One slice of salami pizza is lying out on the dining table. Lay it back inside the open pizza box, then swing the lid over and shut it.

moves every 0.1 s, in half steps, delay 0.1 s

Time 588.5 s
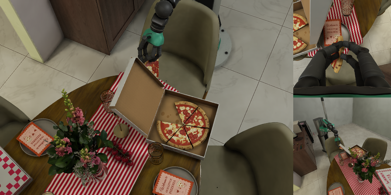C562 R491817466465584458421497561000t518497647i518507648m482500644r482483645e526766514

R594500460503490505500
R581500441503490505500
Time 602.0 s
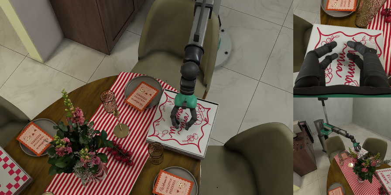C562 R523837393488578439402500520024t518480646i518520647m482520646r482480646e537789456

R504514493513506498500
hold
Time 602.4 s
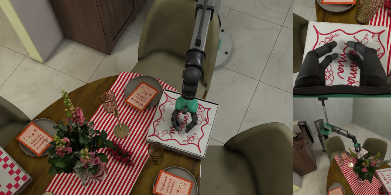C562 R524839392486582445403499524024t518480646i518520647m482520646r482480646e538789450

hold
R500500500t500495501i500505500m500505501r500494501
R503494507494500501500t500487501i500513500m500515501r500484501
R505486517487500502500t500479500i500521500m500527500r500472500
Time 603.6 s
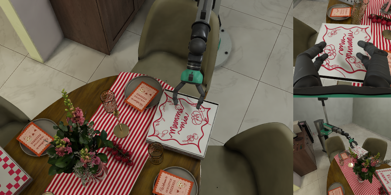C562 R530826416482561423403500523079t518452647i518548647m482548647r482452646e547789488

R515480556489500502500
R509486538491500502500
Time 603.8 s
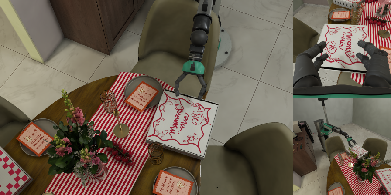C562 R532822426481555419403500523079t518452647i518548647m482548646r482452646e550789502

R504492519
hold
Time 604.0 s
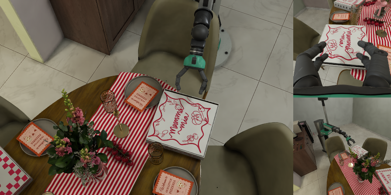C562 R533821430480553417403500523079t518452647i518548647m482548646r482452646e551789505

hold
hold
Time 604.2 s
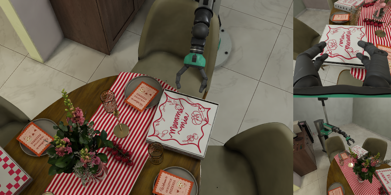C562 R533821430480552417403500523079t518452647i518548647m482548646r482452646e551789505

hold
hold
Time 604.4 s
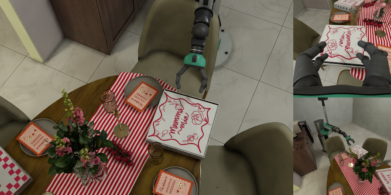C562 R533821430480552417403500523079t518452647i518548647m482548646r482452646e551789505

hold
hold
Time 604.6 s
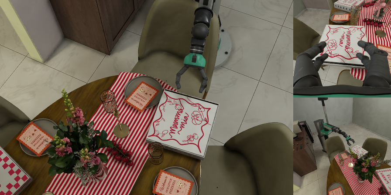C562 R533821430480552417403500523079t518452647i518548647m482548646r482452646e551789505

hold
hold
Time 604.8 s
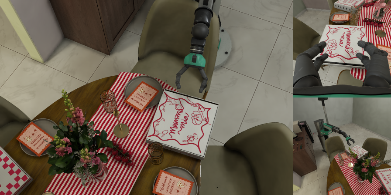C562 R533821430480552417403500523079t518452647i518548647m482548646r482452646e551789505

hold
hold
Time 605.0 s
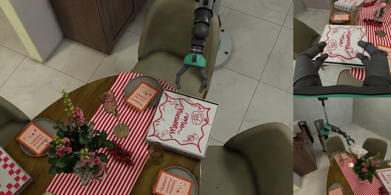C562 R533821430480552417403500523079t518452647i518548647m482548646r482452646e551789505

done
